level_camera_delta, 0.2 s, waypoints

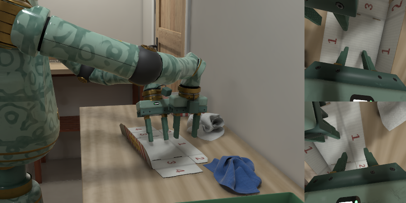R 106 394 1125, -6 100 -2, 94 6 34, 51. L 22 418 1159, 14 91 -40, -95 0 -32, 41. Base. Camera 443, 0 25 97, 100 -1 0

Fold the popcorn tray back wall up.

R516528506500500499500 L468499489500500500498 B500500500
